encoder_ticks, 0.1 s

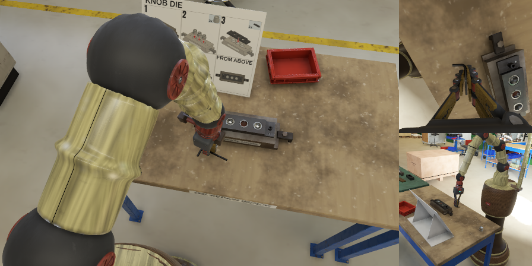R joints 18 23 31 105 10 15 83, 522 -146 48, 11 1 -99, 93 -35 10, 6. Torso joints 311. Base. Camera 89 -196 968, 47 8 -88, 13 -99 -2
2253,2305,2405,3239,2156,2224,2997,6,311,0,0,2048

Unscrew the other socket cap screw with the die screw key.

2295,2183,2543,3199,2446,2186,2635,4,311,0,0,2048
